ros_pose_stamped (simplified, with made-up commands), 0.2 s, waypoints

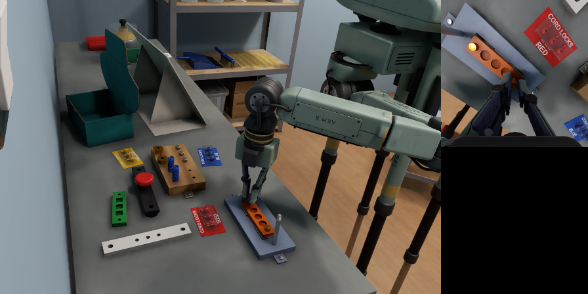R 563 139 66, 0 0 -100, 68 -73 0, 11. Base. Camera 920 764 611, -34 -79 -51, -93 35 7
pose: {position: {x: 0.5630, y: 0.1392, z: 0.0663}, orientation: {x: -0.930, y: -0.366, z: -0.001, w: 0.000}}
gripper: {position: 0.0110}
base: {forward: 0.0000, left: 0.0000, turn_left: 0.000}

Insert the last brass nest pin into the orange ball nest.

pose: {position: {x: 0.5635, y: 0.1393, z: 0.0613}, orientation: {x: -0.930, y: -0.366, z: -0.001, w: 0.000}}
gripper: {position: 0.0002}
base: {forward: -0.0001, left: 0.0000, turn_left: 0.000}
